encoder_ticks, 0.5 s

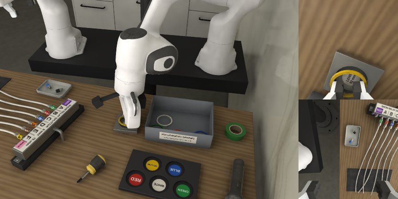R joints -32 -55 32 155 36 79 72, 366 -295 1086, 2 16 -99, 100 -4 1, 80. L joints 13 26 17 132 -27 15 -14, 523 63 814, 14 -8 -99, -91 -39 -10, 13. Camera 1116 232 1423, -75 -12 -65, -17 99 1
1683,1420,2417,3816,2458,2943,2864,80,2192,2344,2239,3548,1743,2222,1885,13

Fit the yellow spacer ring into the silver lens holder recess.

1683,1420,2417,3816,2458,2943,2864,80,2202,2353,2227,3551,1733,2210,1895,16
